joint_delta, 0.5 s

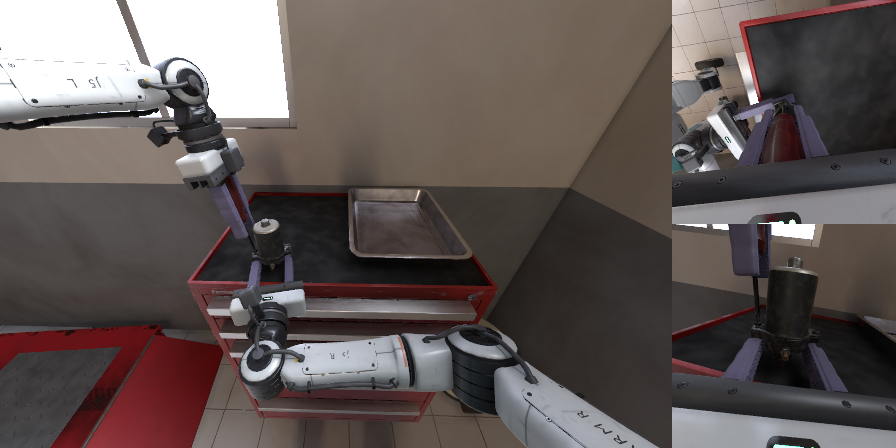R joints 58 -6 -95 85 -31 -81 -87, 563 161 32, 98 21 -1, 21 -98 0, 55. L joints 125 31 -122 71 -51 84 122, 546 207 123, 0 -15 -99, 100 1 0, 32. Torso joints 363. Camera 158 2 392, 83 2 -56, 2 -100 0

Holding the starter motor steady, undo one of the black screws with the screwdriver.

R522576483560489610533490 L515526503565473470480470
